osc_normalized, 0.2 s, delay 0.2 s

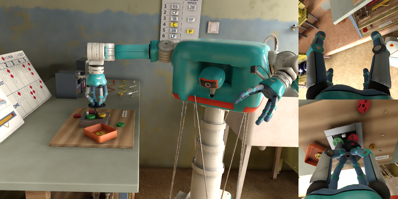R 467 -384 109, -1 1 -100, -91 41 1, 18, tips 0 -16 123, 16 0 123, 0 15 123, -15 0 123. L 392 213 184, 53 -50 -68, -62 -78 9, 126, tips 0 73 123, 73 0 123, 0 -73 123, -73 0 123. Base. Camera 1251 310 431, -84 -47 -28, -50 86 5

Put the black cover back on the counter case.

[0.004, -0.005, 0.000, -0.001, -0.006, -0.007, 0.94, 0.000, 0.000, 0.000, 0.000, 0.000, 0.000, 0.000, 0.000, 0.000, 0.000, 0.000, 0.000, 0.000, 0.000, 0.000, 0.000, 0.000, 0.000, -1.00, 0.000, 0.000, 0.000, 0.000, 0.000, 0.000, 0.000, 0.000, 0.000, 0.000, 0.000, 0.000, 0.000, 0.000, 0.000]
